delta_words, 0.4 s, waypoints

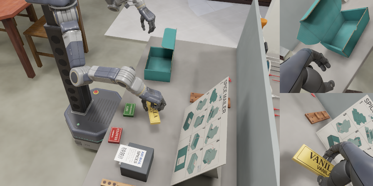R 49 833 714, 1 100 -7, 99 -1 12, 40, tips 15 19 124, 24 74 126, 7 74 125, -10 40 58, -21 40 52. L 35 805 1354, 0 100 0, -77 0 64, 31, tips 15 -24 124, 23 -70 125, 6 -70 125, -10 -41 66, -22 -39 60. Base. Camera 942, -1 72 70, 100 1 0

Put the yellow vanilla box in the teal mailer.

R right 11 up 8 away 104 cw 4 close 15t500510499i499495499m500495499r500501499l500500499 L right 0 tipaway 0 close 1t500500500i501500500m500500500r500500500l500500500 B500500500
